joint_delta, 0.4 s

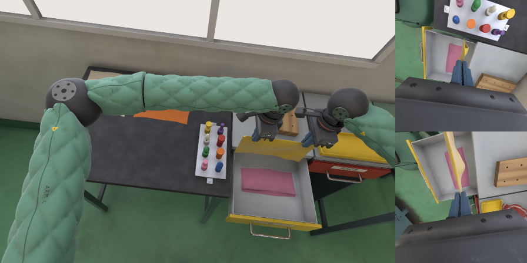R joints 94 63 -84 114 -85 98 -39, 697 -345 1085, 0 0 -100, 100 0 0, 2. L joints 99 12 -90 96 99 -91 -6, 699 -175 1082, -1 1 -100, 100 1 -1, 2. Torso joints 651. Base. Camera 318 33 1709, 51 -2 -86, 9 -99 7

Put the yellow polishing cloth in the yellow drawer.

R467547494465466477415498 L476422484418475520494498 B500500500
